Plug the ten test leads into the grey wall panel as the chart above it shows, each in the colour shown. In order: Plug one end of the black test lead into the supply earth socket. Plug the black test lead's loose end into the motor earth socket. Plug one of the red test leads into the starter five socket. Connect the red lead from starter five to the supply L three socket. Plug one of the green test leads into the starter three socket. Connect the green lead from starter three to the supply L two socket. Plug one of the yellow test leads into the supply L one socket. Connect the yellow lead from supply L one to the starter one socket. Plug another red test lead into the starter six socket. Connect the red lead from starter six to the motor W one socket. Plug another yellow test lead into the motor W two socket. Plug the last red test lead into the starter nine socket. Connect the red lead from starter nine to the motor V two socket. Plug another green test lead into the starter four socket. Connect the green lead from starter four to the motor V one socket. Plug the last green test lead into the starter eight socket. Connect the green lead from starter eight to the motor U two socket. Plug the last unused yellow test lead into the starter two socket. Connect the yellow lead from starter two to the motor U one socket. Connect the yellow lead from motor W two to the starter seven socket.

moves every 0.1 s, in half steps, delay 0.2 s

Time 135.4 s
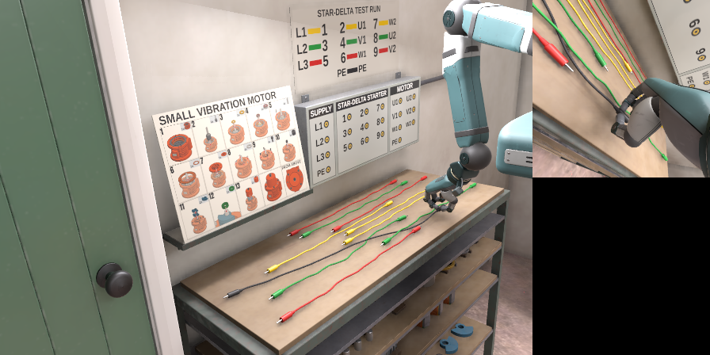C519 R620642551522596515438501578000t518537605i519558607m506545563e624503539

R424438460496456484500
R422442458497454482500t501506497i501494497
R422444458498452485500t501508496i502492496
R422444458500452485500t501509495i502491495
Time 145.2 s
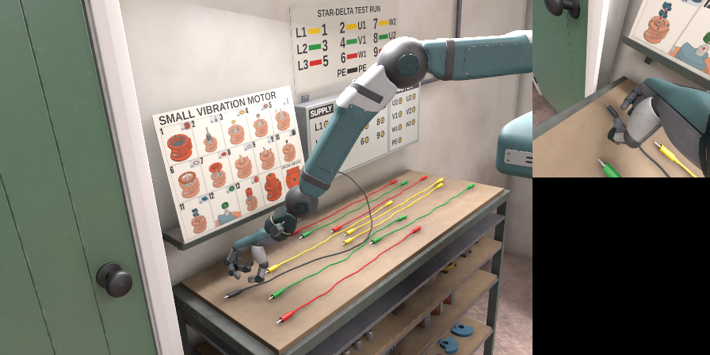C519 R472642469477591465417500555011t518528606i518566608m506544574e565527469

R499500498
hold
hold
R489520511500502500500
R479538523500504500500
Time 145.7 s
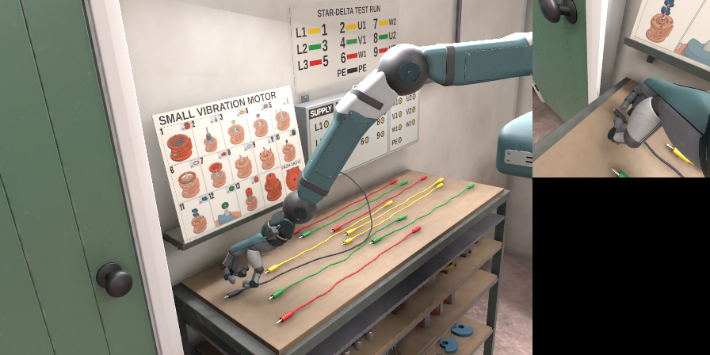C519 R471642467474589463418500557011t518528606i518566608m506544574e565528468

R484542520
R490532512
R498522506
R501512502
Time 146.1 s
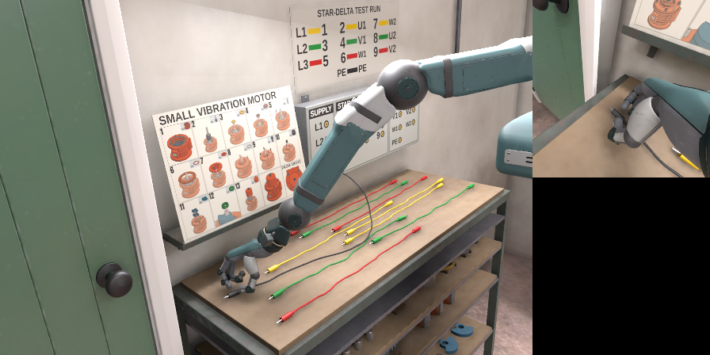C519 R468649470474589464419500559011t518528606i518566608m506544574e565539470

hold
hold
Rt499505500i500495500
hold
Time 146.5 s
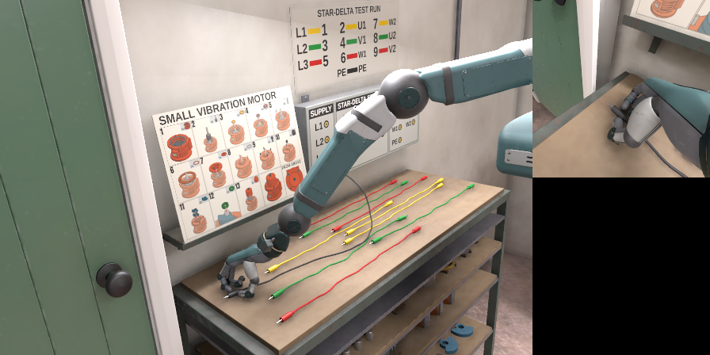C519 R467651470473589464419500559011t518528606i518566607m506544574e565540470

R500506500t500504500
Ri501495500
Rt500502500
R502506501t499502500i500495500
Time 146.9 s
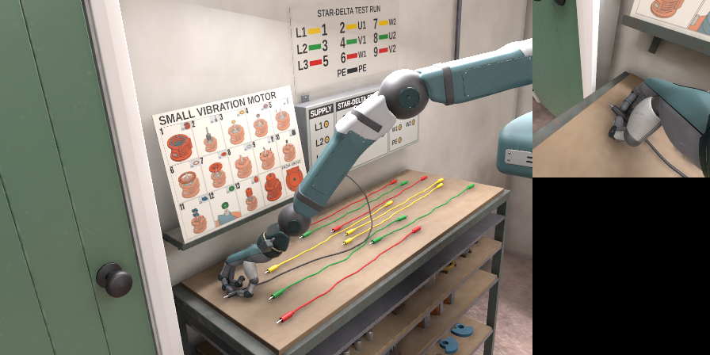C519 R467651470473589464419500559005t518532606i518561607m506544574e565540470

Rt499500500i499500500
Rt500504498i501496498m500500499
Rt501508496i502492495m500500497
Rt501512495i502489494
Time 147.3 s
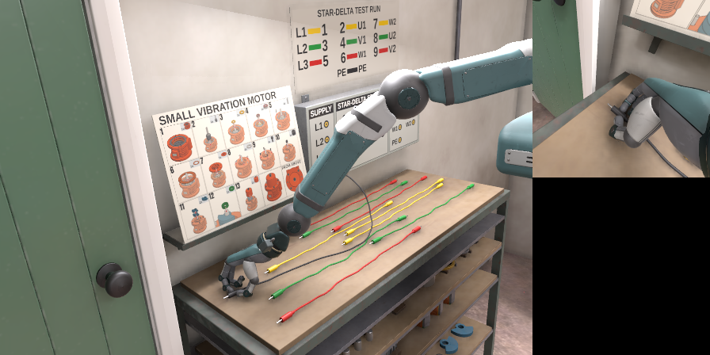C519 R467651470473589464419500559003t518533606i518558607m506544574e565540470

Rm500500497
Rt501511496i502490495m500500497
R502502501m500500497
Ri502489495m500500497
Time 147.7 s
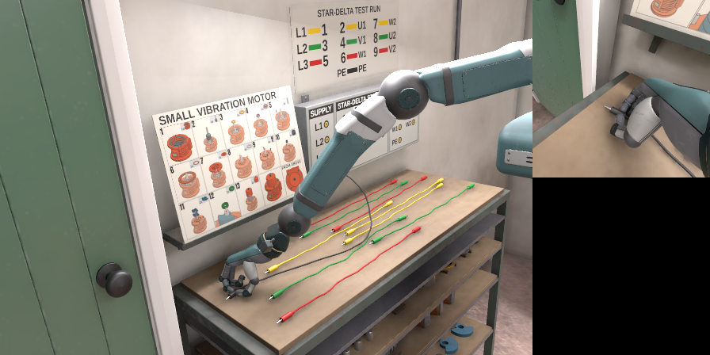C519 R467651471473589464419500559000t518535605i519557607m506544570e565541470

Rm500500497
hold
Ri496489493m500500497
hold
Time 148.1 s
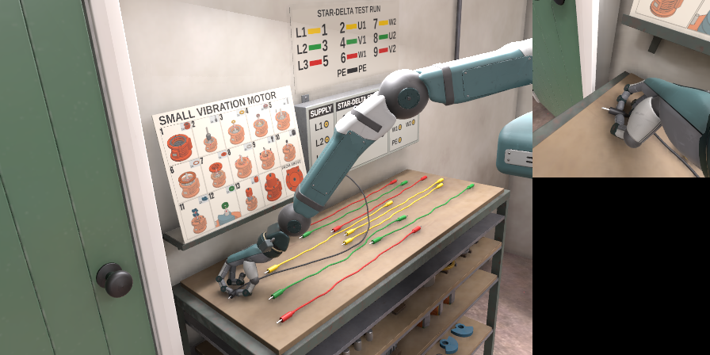C519 R467651471473589464419500559000t518535605i525555607m506544566e565540470

R501496498
R502486501t503511494m500501498
R507462506500502500500t504510495i496491494
R517440515498504499500t504506497i495494496
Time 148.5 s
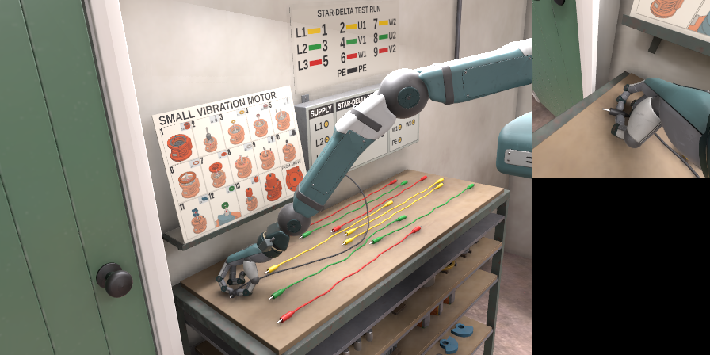C519 R468650471474589464419500559000t516536606i525555607m506544564e565539470

R544444537497510497500t504504498i496496497
R573466559495516495500
R588482574493520494500t502507497
R590486579493520494500t501508496i501493496
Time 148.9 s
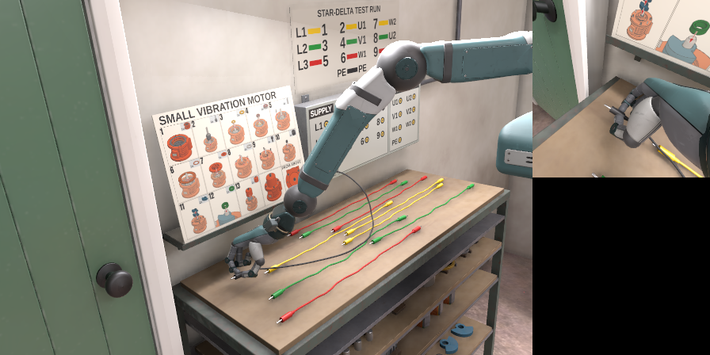C519 R476640478472589464423503564001t519535606i519556607m506545563e565522474

R590488579495522495500t501509495i501492495
R592488579493522494500t501510495i501490494
R592488581493524494500t501511495i502490494
R592486581493524494500
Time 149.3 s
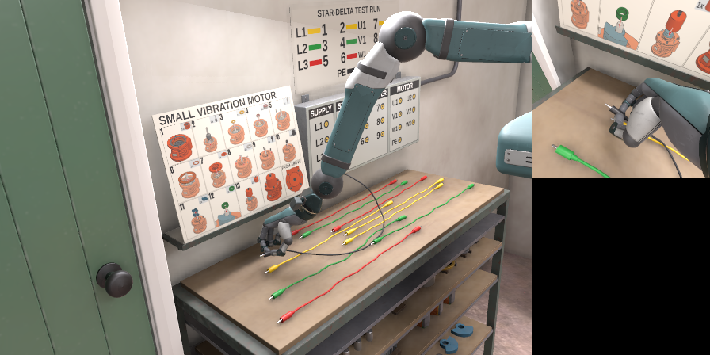C519 R495637494470588464435508575000t519536605i519556607m506545563e569511483

R592486581493526494500t501512495i502488494
R592486581493526494500
R590484581493526494500i501487492
R590484581493528494500
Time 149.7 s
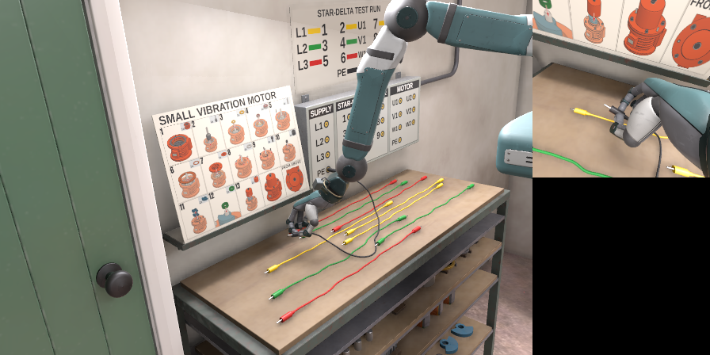C519 R514634511466588466450514586000t518536606i525555608m506545563e576502494

R592484579493530496500t504513493i498488492
R594484580493530496500i502489493
R592484581493530496500
R592484581493530496500
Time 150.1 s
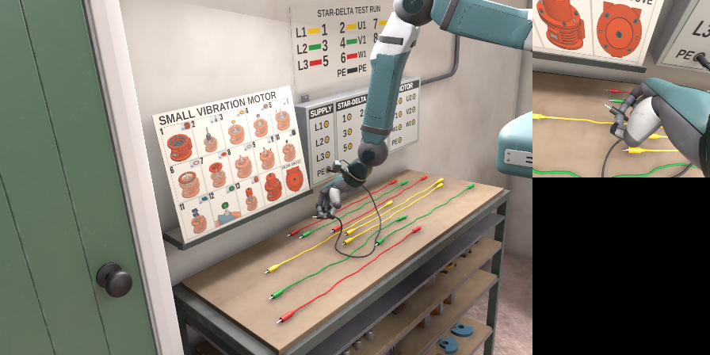C519 R533630527462587469470520593000t519536606i519556608m506545563e584495504

R594486580493532496500
R594484580492532498500
R592484581492532498500t502512493i500488492
R594484582492532498500
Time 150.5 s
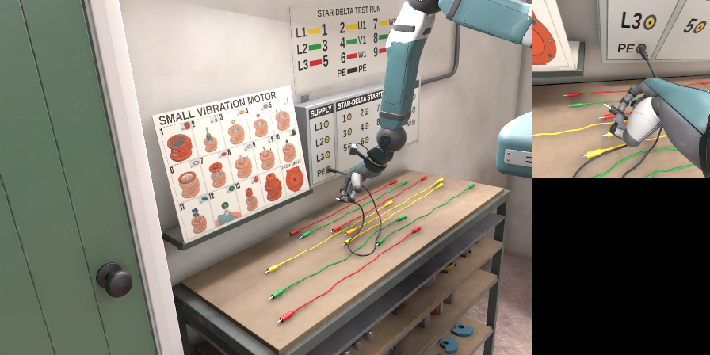C519 R552627543457586474493526596000t519536606i521556608m506545563e595490514

R594484580492534498500t500512494i500488493
R594484580492534498500t499508496i499492495
R594484580494532498500i500491495
R594484580494532498500t501507497i501492496
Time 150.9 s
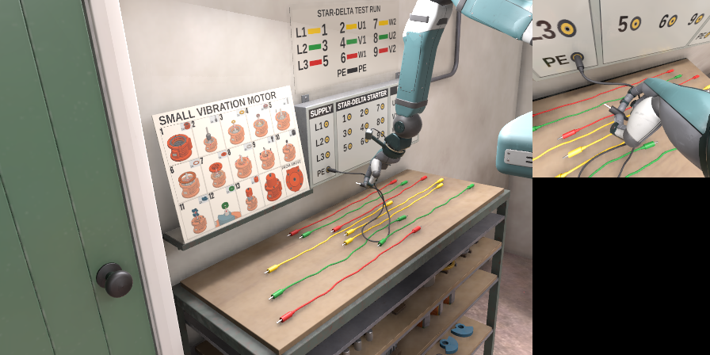C519 R570624560452586480517531594000t518536606i519556608m506545563e608486522

R596482580494532500500t501509496i501491495
R596482580492532500500t501510495i501490494
R597484579492532500500t501511494i502489493
R595484578494530500500t502513493i503488492
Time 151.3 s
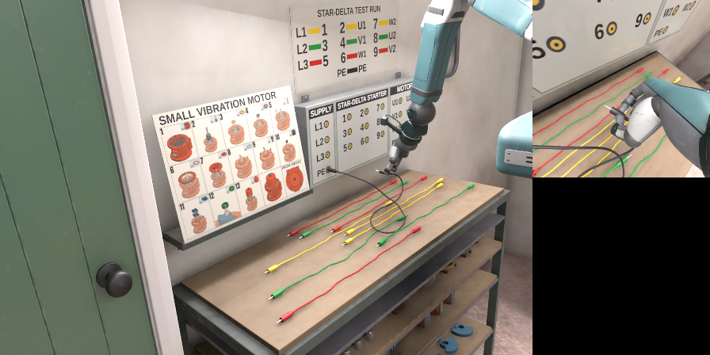C519 R589620577449585487538536585000t517536606i518556608m506545563e621484528

R595484578494530500500i503487492
R595484578494530500500t502512494i503488493
R595484578494528500500
R595484578494528500500t501509495i502491494
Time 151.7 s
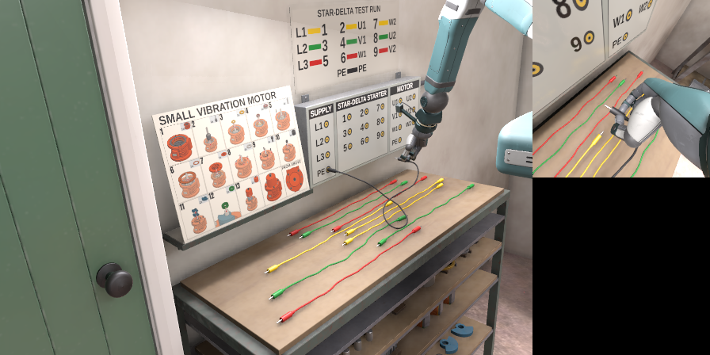C519 R608617593446584495556540573000t518536606i518556608m506545563e633484532

R588484580493526502500t501508496i502492495
R579486582494522500500t500506497i501494496
R547494586496514501500
R510502586t501507497i502493496
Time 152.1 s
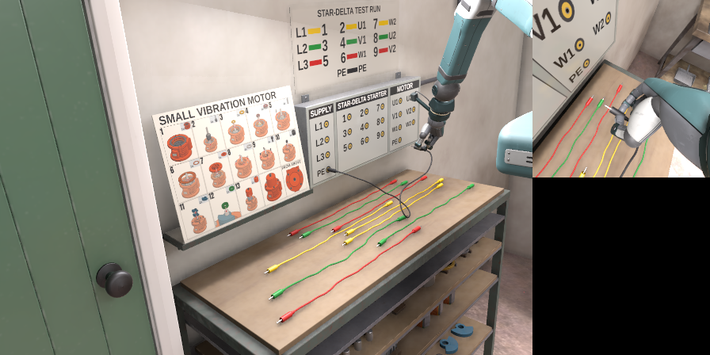C519 R626613610445583500567544559000t517535606i519556608m506545563e642488536

R481506569500500500500t502508496i502491495
R472506548500496500500t502509495i502490494
R475504530t501511495i501489494
R482502522502498501500t501512494i501488493
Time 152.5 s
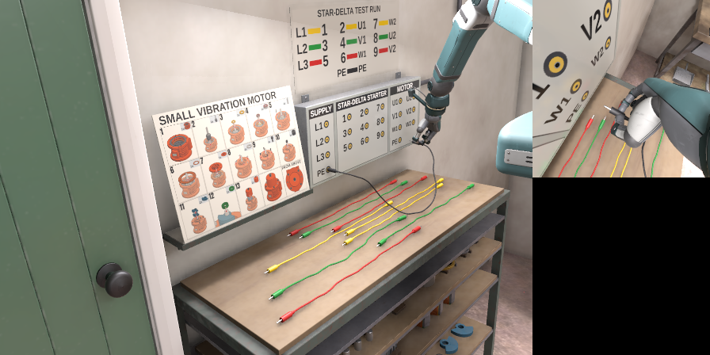C519 R624614625445583500568546557000t518535606i520556608m506545563e642498541

R490502512t501509496i501491495
Rt501506497i500493496
hold
hold
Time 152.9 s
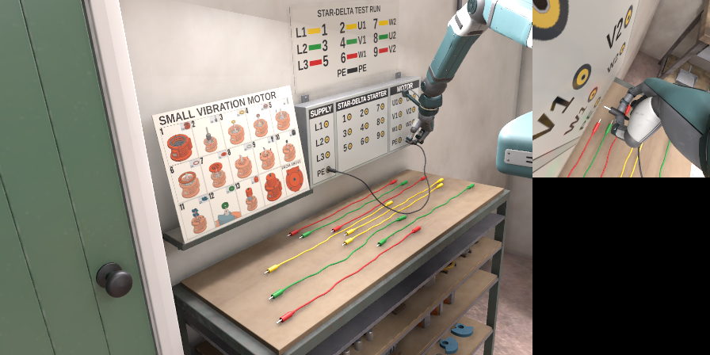C519 R622615628444583500568545558000t517535606i518556608m506545563e641501542

hold
R493500509496498499500
R488500515494498498500
R488500513
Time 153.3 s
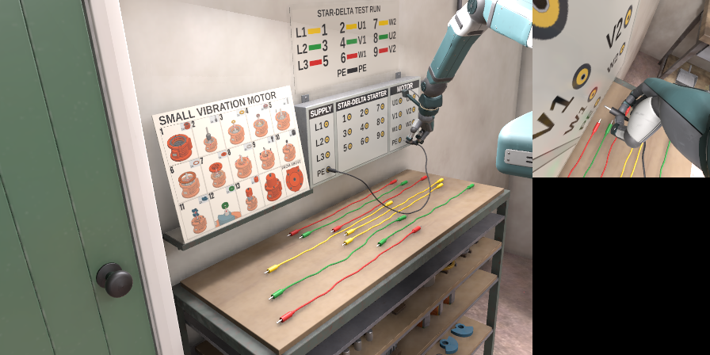C519 R621614629445583498567546558000t517535606i519556608m506545563e641502542

R492500508
R495498505500500500500
R497498503
R496498505
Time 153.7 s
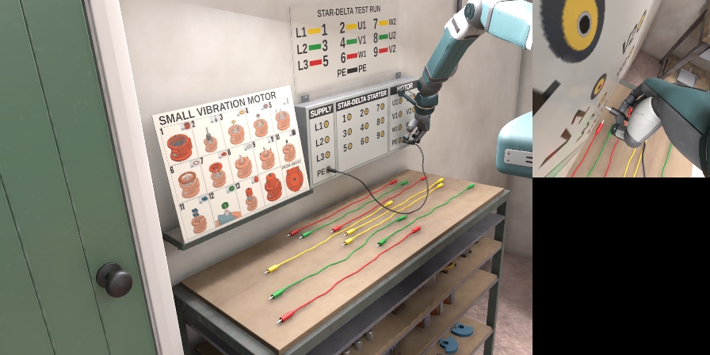C519 R620614631445583497567547558000t517535606i519556608m506545563e640505543

R496498505502500501500
R498496506508504502500
R499496504512506503500t502508496i502492495
R499496504510506503500t502509496i502491495
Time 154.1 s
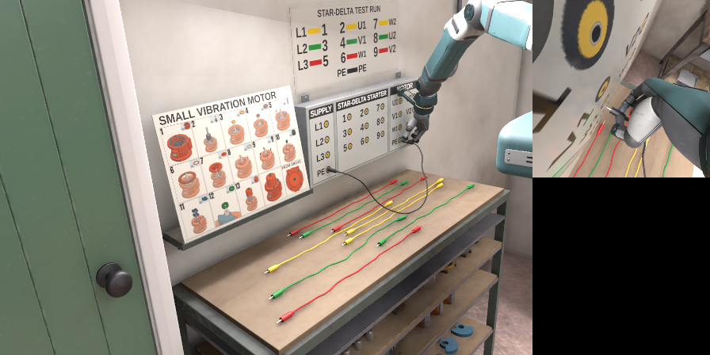C519 R619614631444583499567546558000t517535606i518556608m506545563e640504543

Rt502510495i502490494
R499498504502500501500t502512494i502489493
Rt502513493i502488492
Rt503515492i503486491
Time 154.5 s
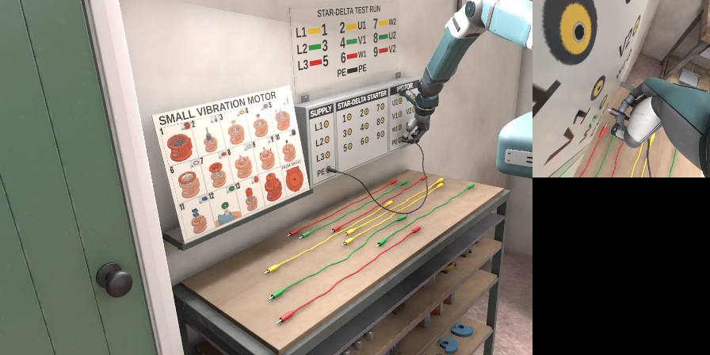C519 R619614632443582504568545558000t517535606i518556608m506545563e640503542

R497498503t504522486i505479484m500500501
R496498505t504526482i505476480
R493498509t505526482i506476480
R490498512m500500499
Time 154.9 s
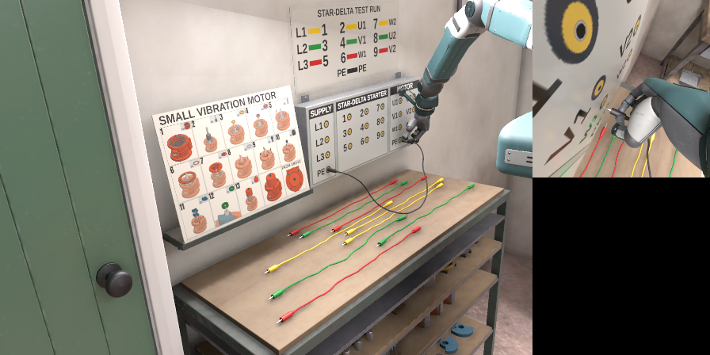C519 R619614632443582504568545558000t516536606i518556609m506545563e640503542

R488498513500498500500
R486496515
R486496515
R488496515
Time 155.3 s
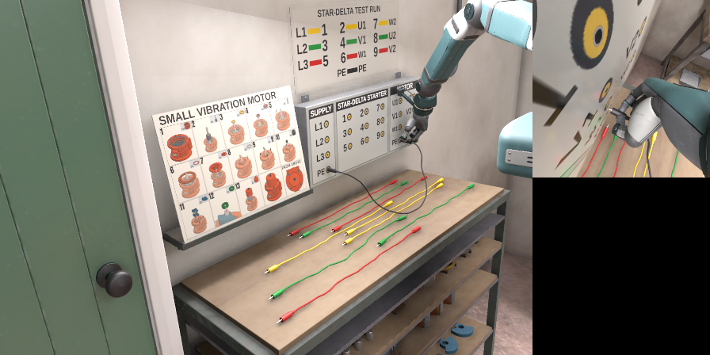C519 R618614633443582503567545559000t515537606i518556609m506545563e639505543

R488496513
R489494509
R489494509502498501500
hold
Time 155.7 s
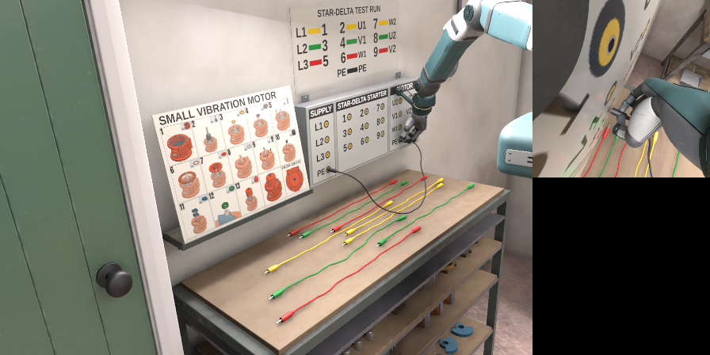C519 R617614634443582503567545558000t515537606i518556609m506545563e639505543

hold
R495496505t504516490i504483489
R498498499t501503499i501496499
R498498499t500498500i500501500
R498498499500500500500t500496500i500503500
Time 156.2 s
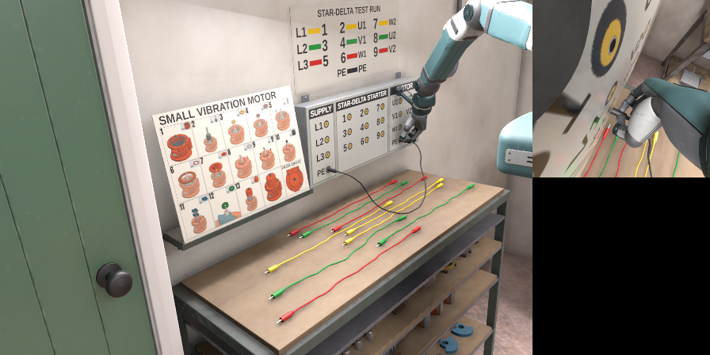C519 R617613634443582503567545559000t516536606i518557609m506545563e639505543

Rt500493500i499508499m500500502
Rt501490501i499511498m500499506
Rt501494500i499508498
R502500499t501498500i499502499m500500506
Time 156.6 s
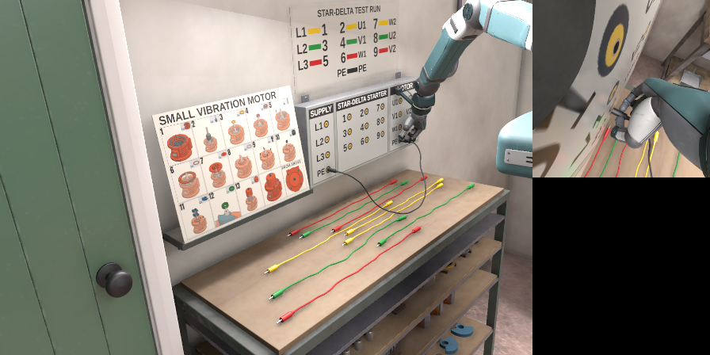C519 R617613634443582503567545559010t516529606i518565608m506544565e639504543

R507496498i500499500m500500506
R512490495500502500500
R529482477500504500500t501500500m500500503
R554474455500508500500
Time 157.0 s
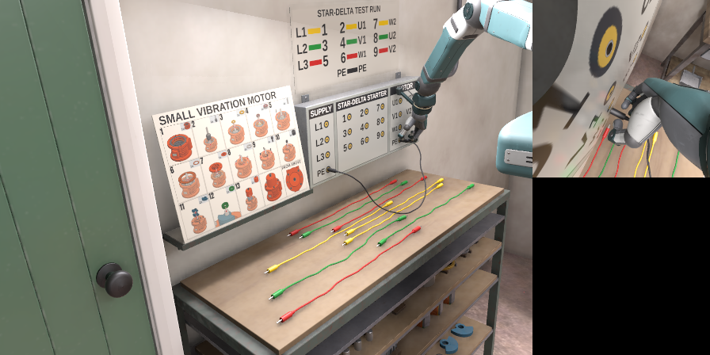C519 R618613633443582504568545559013t517527606i517567607m506544573e639503542

R573478439503502497500
R576492434505490491500
R565510443506476485500t500502499i500498499
R547522463510464480500t500509497i501492497m500500498
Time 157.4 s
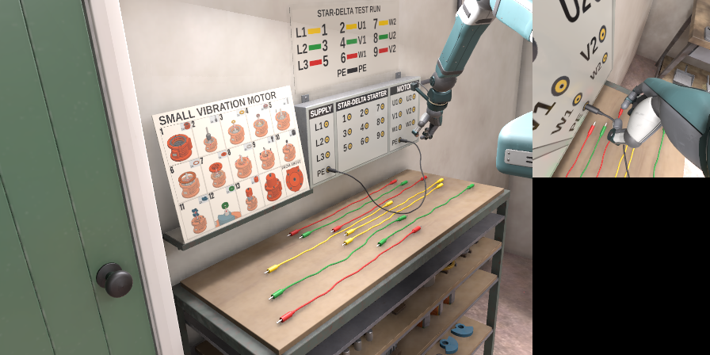C519 R632609622445583506569541560013t517527606i517567607m506544574e646491537

R536528475511458476500t500503499i500497499m499500500
R531530477509458475500t501509497i501491497m500500498
R531530477509458475500t500497502i499503502m500500502
R531530477509458474500
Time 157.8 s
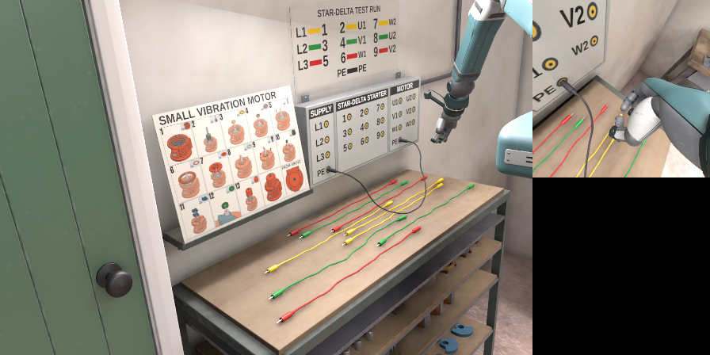C519 R642615614461592497552524582002t518535604i518560605m506544572e649490537

R531530477509460474500i499505502m500500502
R529530477509460474500
R529528477510460472500
R529528477508460471500t500499500
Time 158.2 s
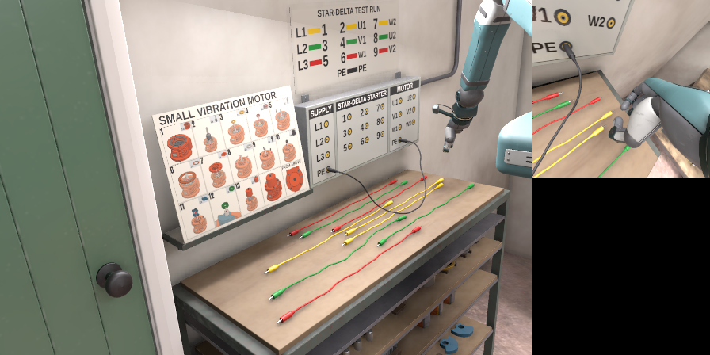C519 R648621610478597495532512594009t517530606i518565608m506543575e652492538

R527530476508460471500
R527530476509462469500
R530530475509462469500
R530532475507462469500
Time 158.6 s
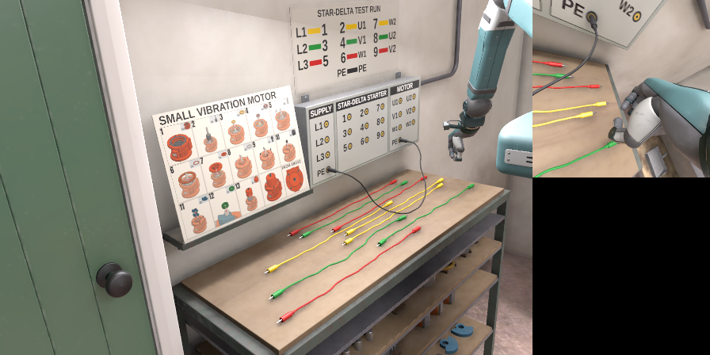C519 R655627605501600499505501600010t517529606i518565608m506543575e654494539

R527532476507464467500
R524530482507464467500
R509530496507464469500
R485530523506462471500
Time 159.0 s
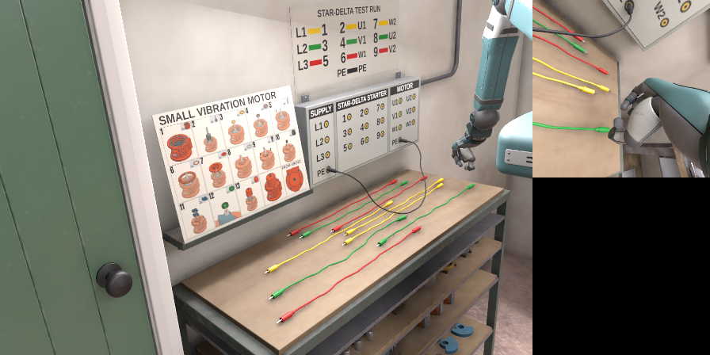C519 R661634601524597507478498597010t517529606i518565608m506543575e656499541

R459524551506466479500
R436516574503474488500
R425510585501482496500
R422506588500486500500
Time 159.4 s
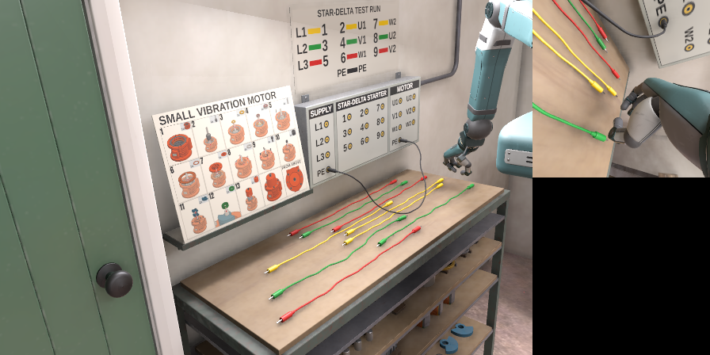C519 R653639613536591519453500588010t517529606i518565608m506543575e651507544

R428504580500488500500
R439504562502490501500
R455502544502494501500
R469500531
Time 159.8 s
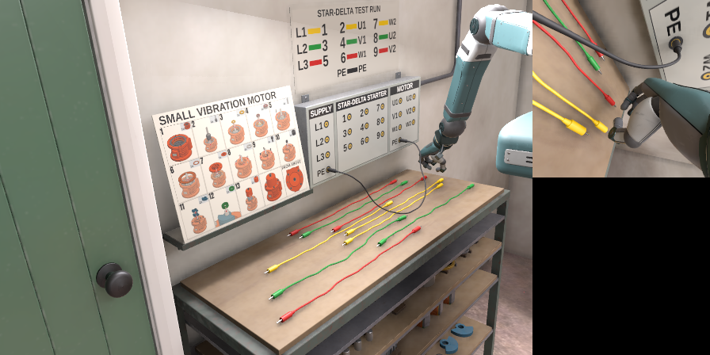C519 R639640628534591521446501584010t517529606i518565608m506543575e644516546

R480500519500498500500
hold
hold
hold
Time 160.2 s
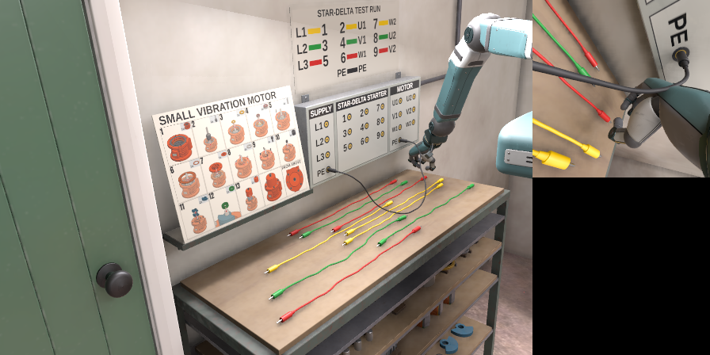C519 R636640632534592522445501583010t517529606i518565608m506543575e642519546

R501526498
R501550498501502502500
R502552499
R502536501
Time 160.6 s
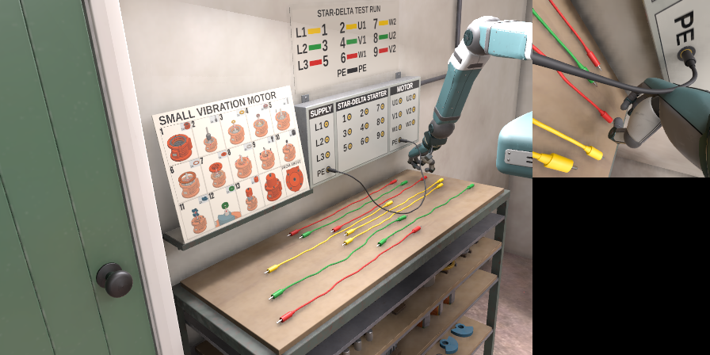C519 R636645631533592522445500584010t517529606i518565608m506543575e642524547

R500520500
R498510499
R498506499
hold
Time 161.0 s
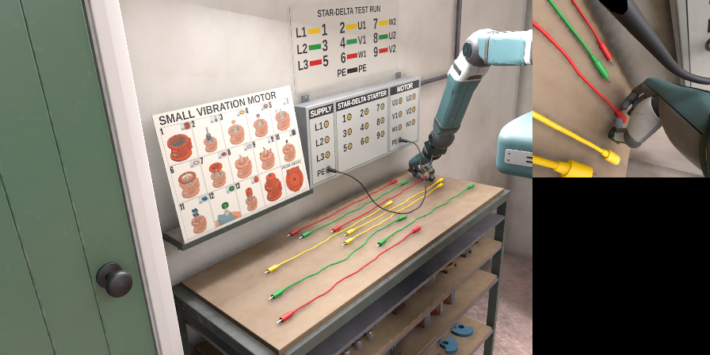C519 R636651631533592522446499584010t517529606i518565607m506543575e642529547

hold
Rt500505500i500496501
R501504498
Ri500495500
Ri501495500
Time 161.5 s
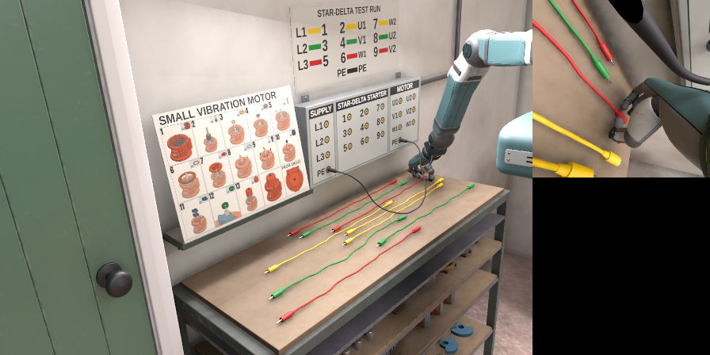C519 R636650632533592523446499584006t517532606i518563608m506543574e642529547

Ri501495500
Rt501502500i501495500
Rt500497500i500495500
Rt500498500i500499500
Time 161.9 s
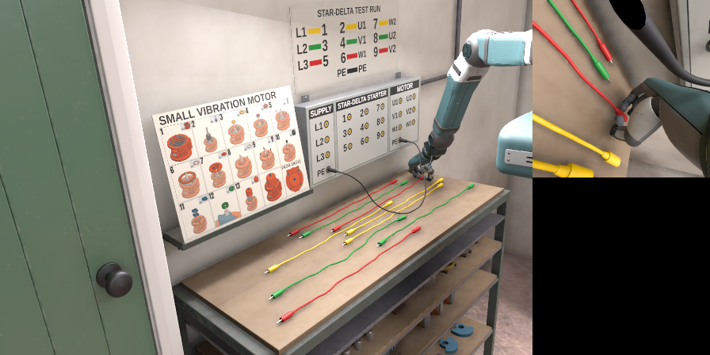C519 R636650632533592523446499584002t517534606i518559608m506543574e642529547

Rt501504498i501496498m500500498
Rt501510495i501492495m500500497
Rt501513494i502488494m500500497
Rt501511495m500500497
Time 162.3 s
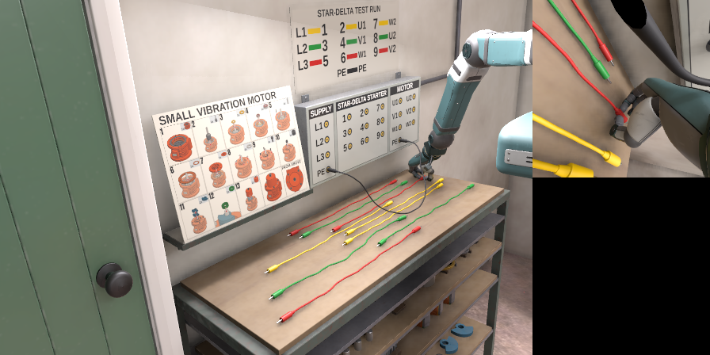C519 R636651632533592522446499584001t518535605i518558607m506543573e642529547

Rm500500497
Rm500500497
Rm500500497
R502504499m500500497
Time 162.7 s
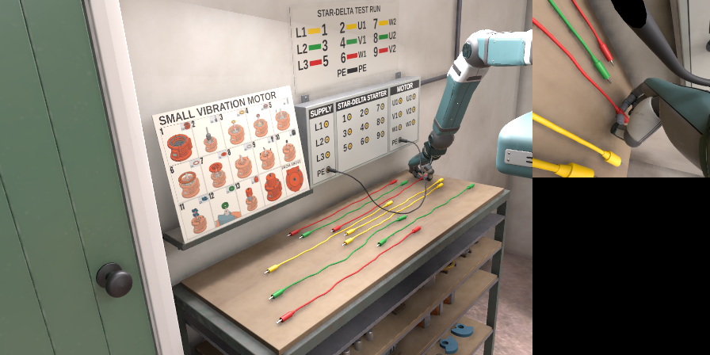C519 R636651632533592522446499584000t518536605i518558607m506544568e642529547

hold
R502502499i502488493m500500497
R502496499
R502484499
R508456500t500508496i502490494m500501498
R521438498500504500500t500504498i501493496
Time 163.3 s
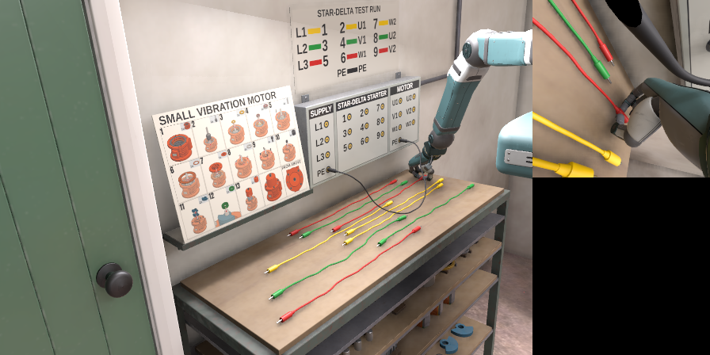C519 R636650631533592522446499584000t518536605i518557607m507544564e642527547

R554450484500508500500t500503499i501494497m500501499
R582476467498514499500t500503499
R591488442498516499500
R584490420500514500500
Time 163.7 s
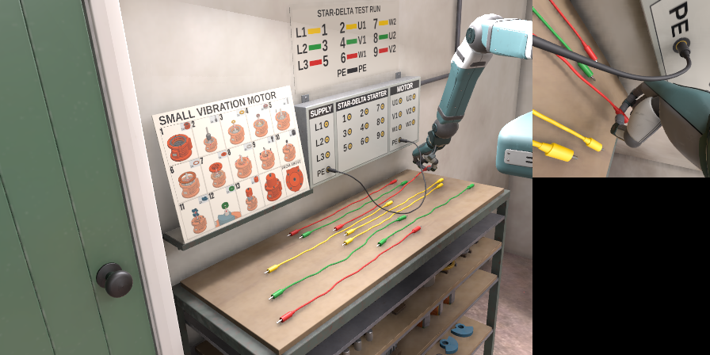C519 R644640629534592521449499586001t518535606i518557608m506545563e647516546

R576486407499512498500t500504498
R566482402497508495500t500506497i501493496
R534474399491496489500t501507496i502492495
R499464400486480484500t501508496i502491494
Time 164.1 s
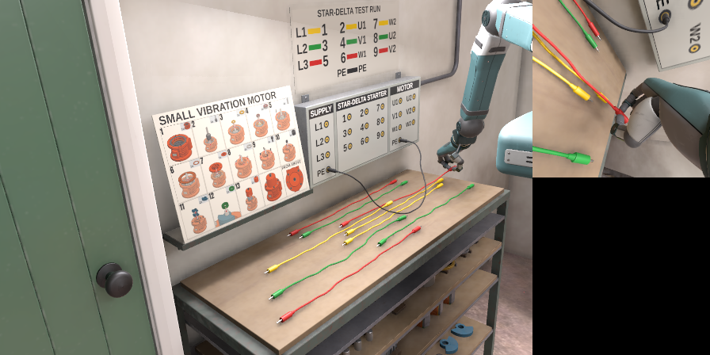C519 R660637612537591517458500591001t518535606i518557608m506545563e655505543

R461460415483466481500t501509496i502490494
R439460429481458478500t501511495i502489493
R427462442483456481500
R425464450483454481500i503488493
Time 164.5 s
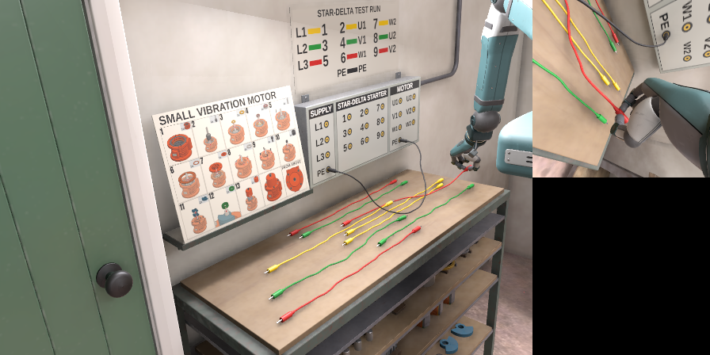C519 R658630593545588516444514582000t518536605i519557607m506545563e651491538

R422466453484452481500t501511495
R419466457486452482500
R417466463486452484500
R415466468486452484500
